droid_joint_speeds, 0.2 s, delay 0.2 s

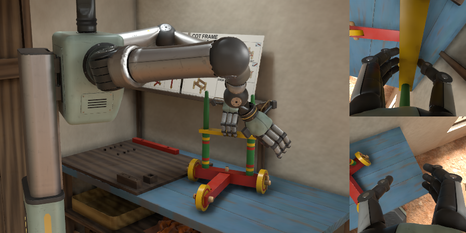R joints 106 56 -116 120 -55 -34 -128, 605 -266 302, 64 -2 -77, 6 -100 7, 65, tips 0 -42 145, 23 41 147, 0 41 147, -23 41 147. L joints 103 7 -128 58 -65 30 6, 670 125 250, 0 0 -100, 74 68 -1, 37, tips 0 29 145, 23 -26 147, 0 -26 146, -23 -26 147. Torso joints 826. Base. Camera -228 -1432 731, 37 90 -23, 93 -38 0

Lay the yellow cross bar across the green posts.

[0.00, 0.00, 0.00, 0.00, 0.00, 0.00, 0.00, 0.47, 0.000, 0.000, 0.000, 0.000, 0.000, 0.000, 0.000, 0.000, 0.000, 0.000, 0.000, 0.000, 0.00, 0.00, 0.00, 0.00, 0.00, 0.00, 0.00, 0.56, 0.000, 0.043, -0.002, 0.000, -0.039, 0.000, 0.000, -0.039, 0.000, 0.000, -0.039, 0.000, 0.000, 0.000, 0.000, 0.00]
